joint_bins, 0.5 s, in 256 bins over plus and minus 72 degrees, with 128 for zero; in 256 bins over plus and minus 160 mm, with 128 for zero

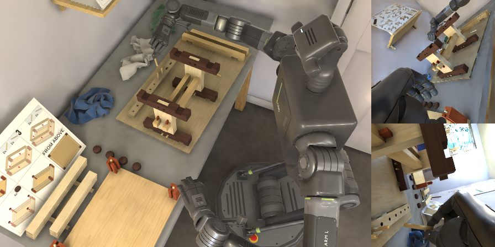R joints 49 56 -23 53 122 -87 -119, 542 -442 165, 58 34 -74, -9 93 36, 0, tips 15 39 125, 17 57 126, 6 45 63, -10 43 56, -22 42 51. L joints 15 69 -8 117 118 -58 -59, 386 231 191, 24 -38 -90, -17 89 -42, 41, tips 15 -19 125, 21 -74 126, 5 -75 126, -13 -75 121, -27 -77 110. Torso joints 292. Base. Camera 383 638 1223, 2 -55 -83, -100 1 -3

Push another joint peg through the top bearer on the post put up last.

121 143 132 135 142 148 177 0 128 128 128 128 128 128 128 128 128 128 128 128 128 128 128 128 128 128 128 128 128 128 108 128 128 128 128 128 128 128 128 128 128 128 128 128 128 128 127 128 128 128
